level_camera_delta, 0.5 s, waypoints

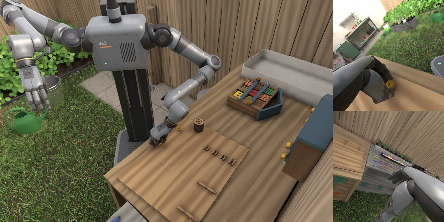R -518 593 728, 1 100 0, 37 0 -93, 96, tips 17 -13 122, 29 106 123, 6 107 125, -18 107 121. L -84 913 754, 0 100 2, 96 -1 28, 18, tips 17 -29 123, 25 -63 124, 6 -63 124, -13 -40 59. Base. Camera 946, -4 68 73, 100 5 0

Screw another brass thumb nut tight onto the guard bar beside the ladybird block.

R500500500t500500500 L517416504500490500485t502486497i499507498m500506498r500499498 B500500500
